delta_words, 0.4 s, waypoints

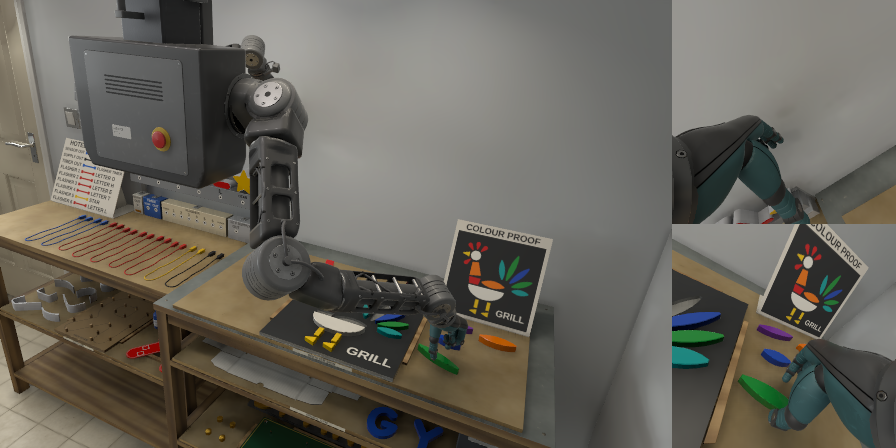R 305 685 893, 0 100 0, 73 0 68, 27, tips 15 17 124, 15 76 125, 6 43 74, -10 41 66. L -186 256 1506, 0 100 0, -41 0 -91, 96, tips 15 12 123, 21 -106 124, 4 -106 125, -13 -107 122. Base. Camera 737, 3 38 92, 100 -7 0

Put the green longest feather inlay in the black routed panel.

R down 4 away 1 tipaway 0 close 5t500505500i500496500m500500500r500501499 L right 0 B500500500
